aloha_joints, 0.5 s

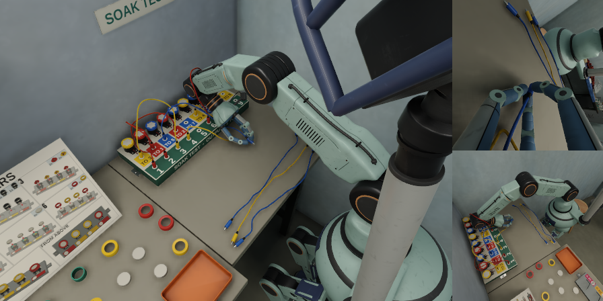R joints 6 53 63 -8 109 -128, 401 -83 30, -83 -5 -55, -32 85 41, 8, tips 0 -8 148, 14 8 147, -10 6 147. Torso joints 169. Base. Camera -1 489 781, 43 -49 -76, -77 -64 -3
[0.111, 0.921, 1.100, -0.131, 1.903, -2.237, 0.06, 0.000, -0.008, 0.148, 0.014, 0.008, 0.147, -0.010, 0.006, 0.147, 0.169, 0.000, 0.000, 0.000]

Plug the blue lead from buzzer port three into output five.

[0.111, 0.917, 1.101, -0.131, 1.905, -2.237, 0.11, 0.000, 0.011, 0.134, -0.014, -0.008, 0.127, 0.018, -0.009, 0.126, 0.169, 0.000, 0.000, 0.000]
